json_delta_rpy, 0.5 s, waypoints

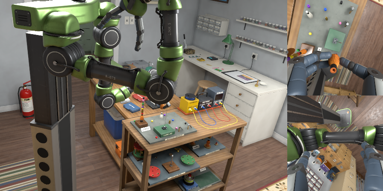R 308 -209 1679, -37 -2 -93, 93 0 -37, 126, tips 0 -75 145, 12 74 147, -12 74 147. L 415 446 1080, 15 12 -98, 82 -57 6, 17, tips 0 16 129, 12 -16 130, -12 -19 130. Base. Camera 572 -1049 1884, -17 88 -44, 97 23 8

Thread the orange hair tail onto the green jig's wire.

{"right": {"position": {"x": 0.2, "y": 0.2, "z": -0.1}, "thumb": {"thumb_x": 0.0, "thumb_y": 0.5, "thumb_z": 0.2}}, "left": {"position": {"x": 30.3, "y": 26.4, "z": 30.1}, "rotation": {"roll": -0.6, "pitch": 0.5, "yaw": -2.9}, "grip": 0.01, "thumb": {"thumb_x": 0.0, "thumb_y": -2.0, "thumb_z": 0.0}, "index": {"index_x": 0.0, "index_y": 1.5, "index_z": -0.5}, "middle": {"middle_x": 0.0, "middle_y": 3.0, "middle_z": -1.0}}, "base": {"forward": 0.0, "left": -0.2, "turn_left": 0.0}}
